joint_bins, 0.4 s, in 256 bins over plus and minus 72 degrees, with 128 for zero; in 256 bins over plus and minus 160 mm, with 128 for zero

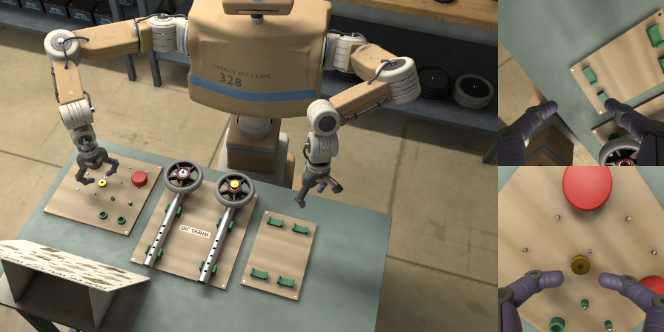R joints 108 63 -125 101 -69 3 -1, 350 -452 33, 0 0 -100, -60 80 0, 37, tips 0 -27 130, 0 27 131. L joints 124 24 -119 102 -70 26 -53, 399 218 171, 0 0 -100, 79 -62 0, 57, tips 0 37 146, 0 -36 147. Torso joints 502. Base. Camera 1173 145 1344, -59 -8 -81, -15 99 1

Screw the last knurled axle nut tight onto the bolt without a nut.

118 126 127 123 137 124 126 75 128 128 128 128 128 128 128 128 128 128 128 128 128 116 128 128 128 128 128 128 128 128 128 128
